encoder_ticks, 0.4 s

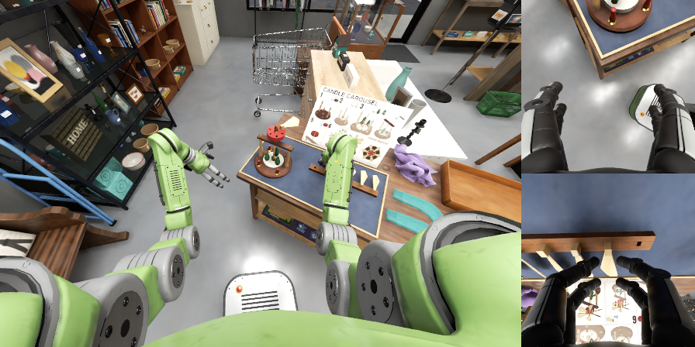R joints 17 3 33 80 137 110 71, 583 -388 82, 37 -26 -89, 57 82 0, 23, tips 18 -19 147, 18 20 147, -18 19 147, -18 -19 146. L joints 7 26 -4 106 143 155 151, 560 142 128, 19 -42 -89, -88 -47 3, 126, tips 18 74 147, 18 -74 147, -18 -74 147, -18 74 147. Torso joints 762. Base. Camera 106 -7 737, 57 -6 -82, -10 -100 0
2243,2082,2424,2961,3602,3298,2852,23,18,-19,147,18,20,147,-18,19,147,-18,-19,146,2123,2339,2007,3252,3672,3812,3771,126,18,74,147,18,-74,147,-18,-74,147,-18,74,147,762,0,0,2048

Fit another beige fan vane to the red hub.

2244,2090,2407,2950,3615,3271,2866,22,18,-19,147,18,20,146,-18,19,147,-18,-20,146,2123,2339,2007,3252,3672,3811,3772,126,18,74,147,18,-74,147,-18,-74,147,-18,74,147,762,0,0,2048
